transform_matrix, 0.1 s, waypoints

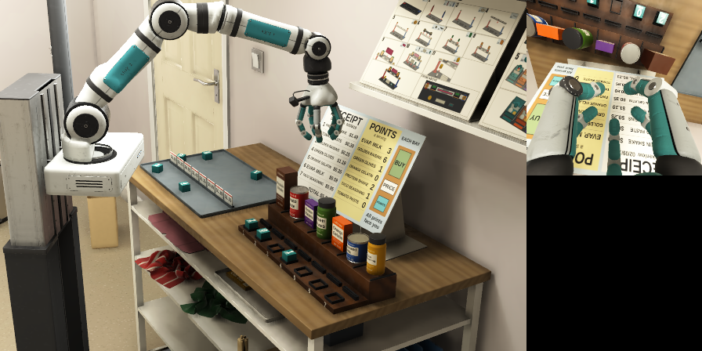R 703 120 318, 9 -2 -100, 16 99 0, 56, tips 0 -36 146, 34 -11 146, 21 29 146, -21 29 146, -34 -11 146. Base. Camera 680 -1985 1003, -6 93 -36, 100 7 0
matrix: -0.983 0.162 0.086 0.703 0.161 0.987 -0.017 0.120 -0.087 -0.003 -0.996 0.318; gripper: 0.056; thumb: 0.000 -0.036 0.146; index: 0.034 -0.011 0.146; middle: 0.021 0.029 0.146; ring: -0.021 0.029 0.146; little: -0.034 -0.011 0.146
base: 0.000 0.000 0.000

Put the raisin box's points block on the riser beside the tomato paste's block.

matrix: -0.983 0.163 0.088 0.701 0.162 0.987 -0.019 0.125 -0.090 -0.004 -0.996 0.319; thumb: 0.000 -0.036 0.147; index: 0.035 -0.011 0.146; little: -0.034 -0.011 0.147
base: -0.021 0.042 0.130
